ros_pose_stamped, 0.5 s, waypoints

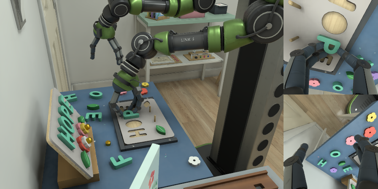R 447 -292 882, 0 0 -100, -69 72 0, 115, tips 0 -67 147, 12 65 149, -12 65 149. L 462 -13 788, 0 0 -100, 100 7 0, 25, tips 0 23 145, 12 -23 146, -12 -15 145. Base. Camera 709 667 1268, -35 -79 -50, -91 41 0
right_pose: {position: {x: 0.4467, y: -0.2917, z: 0.8824}, orientation: {x: -0.373, y: 0.928, z: -0.001, w: 0.002}}
right_gripper: {position: 0.1150}
right_thumb: {thumb_x: 0.0000, thumb_y: -0.0670, thumb_z: 0.1474}
right_index: {index_x: 0.0115, index_y: 0.0651, index_z: 0.1488}
right_middle: {middle_x: -0.0115, middle_y: 0.0651, middle_z: 0.1488}
left_pose: {position: {x: 0.4621, y: -0.0129, z: 0.7885}, orientation: {x: -0.681, y: -0.732, z: -0.002, w: 0.000}}
left_gripper: {position: 0.0254}
left_thumb: {thumb_x: 0.0000, thumb_y: 0.0233, thumb_z: 0.1449}
left_index: {index_x: 0.0115, index_y: -0.0231, index_z: 0.1463}
left_middle: {middle_x: -0.0115, middle_y: -0.0152, middle_z: 0.1446}
base: {forward: 0.0000, left: 0.0000, turn_left: 0.000}

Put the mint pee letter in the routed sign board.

right_pose: {position: {x: 0.4468, y: -0.2917, z: 0.8824}, orientation: {x: -0.373, y: 0.928, z: -0.001, w: 0.002}}
right_gripper: {position: 0.1097}
right_thumb: {thumb_x: 0.0000, thumb_y: -0.0627, thumb_z: 0.1455}
right_index: {index_x: 0.0115, index_y: 0.0622, index_z: 0.1467}
right_middle: {middle_x: -0.0115, middle_y: 0.0622, middle_z: 0.1467}
left_pose: {position: {x: 0.4623, y: -0.0126, z: 0.7878}, orientation: {x: -0.681, y: -0.732, z: -0.003, w: 0.000}}
left_gripper: {position: 0.0234}
left_thumb: {thumb_x: 0.0000, thumb_y: 0.0243, thumb_z: 0.1449}
left_index: {index_x: 0.0115, index_y: -0.0221, index_z: 0.1463}
left_middle: {middle_x: -0.0115, middle_y: -0.0153, middle_z: 0.1442}
base: {forward: 0.0001, left: -0.0001, turn_left: 0.000}
